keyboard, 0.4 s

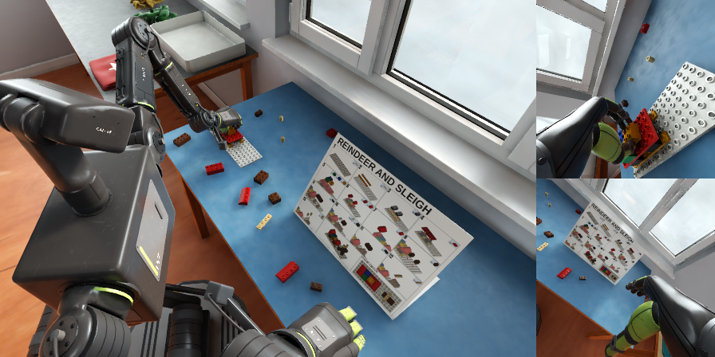R 54 538 132, 0 100 0, 78 0 63, 96, tips 15 -12 123, 21 106 124, 4 106 125, -13 107 122, -28 104 102. L -166 811 967, -15 85 51, -82 18 -54, 25, tips 14 -26 124, 24 -66 125, 6 -65 125, -10 -43 56, -22 -42 51. Base. Camera 875, -2 75 66, 100 2 0

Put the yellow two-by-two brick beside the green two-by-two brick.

R> s1 L> d1 f8 s2 x14 thumb 1 0 0 index -1 1 0
